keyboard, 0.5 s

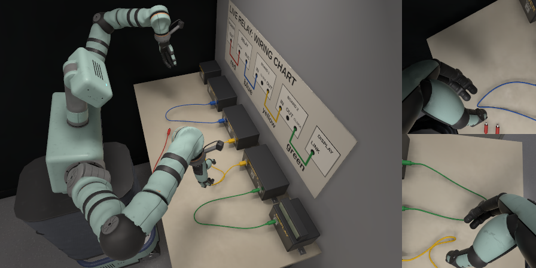R 32 732 454, 44 72 53, -16 65 -75, 46, tips 13 10 104, 17 69 105, 4 69 105. L -129 660 964, 42 78 -47, 50 -63 -59, 24, tips 13 -21 105, 18 -58 105, 3 -58 106. Base. Camera 926, -1 76 65, 100 1 0

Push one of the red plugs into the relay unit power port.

L> d2 f54 s62 i8 q14 j12
